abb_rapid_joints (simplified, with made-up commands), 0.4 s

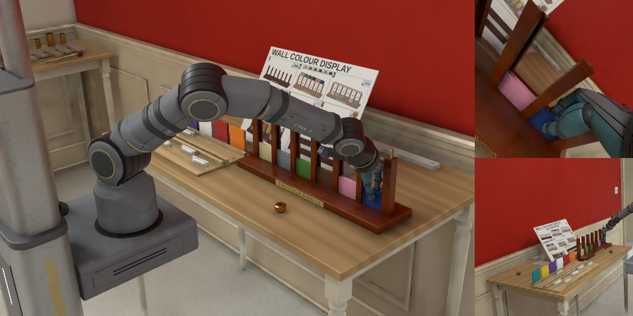R joints 69 48 40 83 1 27 -48, 528 -299 839, 6 2 -100, 100 0 6, 6, tips 12 31 105, 18 49 106, 4 49 107. Torso joints 469. Base. Camera -419 -1017 1461, 56 72 -41, 78 -63 -5
MoveAbsJ [69.4,48.0,40.1,83.4,1.3,27.2,-48.5], v10, fine, tool0;
g_MoveTo 5.7;
Set_thumb [11.7,31.1,105.2];
Set_index [17.6,49.4,106.1];
Set_middle [3.9,49.3,106.5];
Set_torso [469.4];
Set_base [0.0,0.0,0.0];

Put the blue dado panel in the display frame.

MoveAbsJ [69.6,45.3,40.5,82.5,1.9,30.2,-47.2], v40, fine, tool0;
g_MoveTo 14.2;
Set_thumb [11.7,24.8,105.2];
Set_index [17.6,55.4,106.1];
Set_middle [3.9,55.7,106.2];
Set_base [0.0,-0.2,0.0];
